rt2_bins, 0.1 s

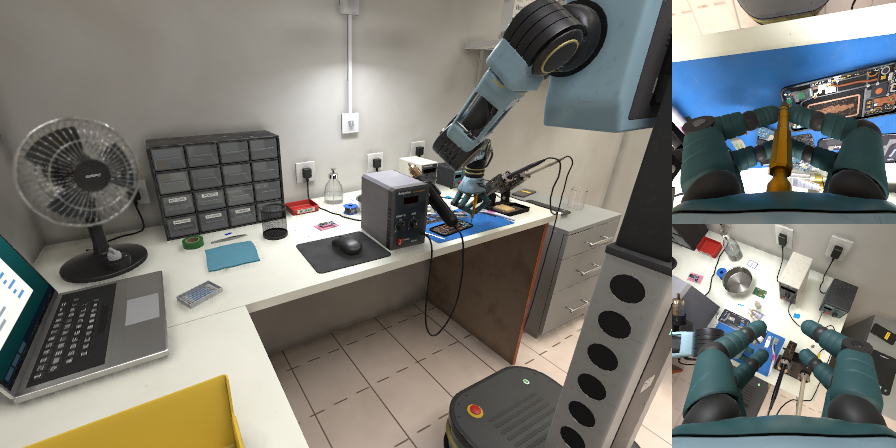R 470 -222 1169, 58 27 -77, 42 -91 0, 35, tips 19 -26 131, 19 26 131, -19 26 131, -19 -26 131. L 409 -43 788, 0 0 -100, 14 99 0, 4, tips 19 10 109, 19 -11 109, -19 -6 107, -19 6 107. Base. Camera -353 844 1214, 82 -41 -39, -46 -89 -2

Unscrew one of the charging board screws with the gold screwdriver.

0 128 128 128 128 128 128 177 128 128 128 128 128 128 128 128 128 128 128 128 128 128 128 128 128 128 255 128 128 128 128 128 128 128 128 128 128 128 128 128 128 128
